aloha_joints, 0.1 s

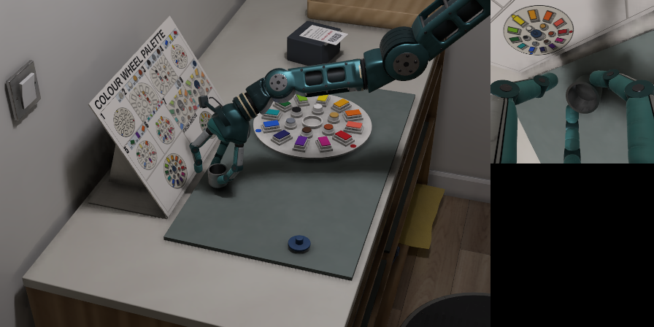R joints -17 38 43 42 -24 132, 679 240 58, 33 23 -91, -74 -53 -41, 47, tips 0 -29 152, 29 17 153, -28 16 153. Torso joints 776. Base. Camera 104 1583 1121, 28 -76 -58, -94 -33 -3
[-0.305, 0.667, 0.753, 0.738, -0.425, 2.307, 0.32, 0.000, -0.029, 0.152, 0.029, 0.017, 0.153, -0.028, 0.016, 0.153, 0.776, 0.000, 0.000, 0.000]

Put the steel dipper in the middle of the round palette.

[-0.252, 0.579, 1.004, 0.682, -0.610, 2.362, 0.22, 0.000, -0.031, 0.152, 0.025, 0.014, 0.152, -0.026, 0.015, 0.152, 0.776, 0.000, 0.000, 0.000]
